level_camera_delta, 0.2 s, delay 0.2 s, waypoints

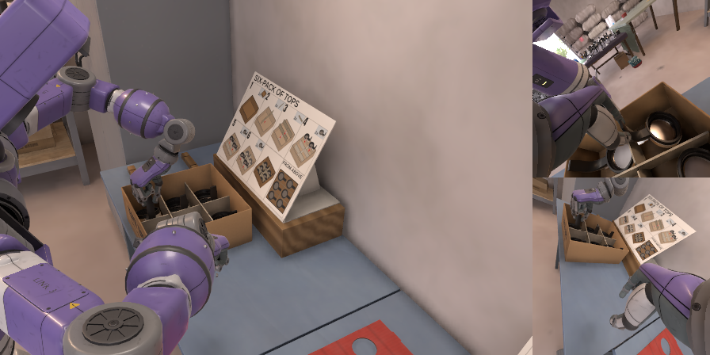R -118 670 677, 0 100 0, 27 0 96, 23, tips 15 21 125, 15 73 126, 6 44 74, -10 40 66. L -323 735 1036, 0 100 -1, 88 0 48, 8, tips 16 -29 124, 16 -60 125, 7 -45 63, -11 -43 55. Base. Camera 859, 0 54 84, 100 0 0

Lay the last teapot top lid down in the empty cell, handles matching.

R501500500500500500501t500500500i500500500m500500499r500500500 L504522492501498500492t502483495i503516494m500501501r500501501 B500499500
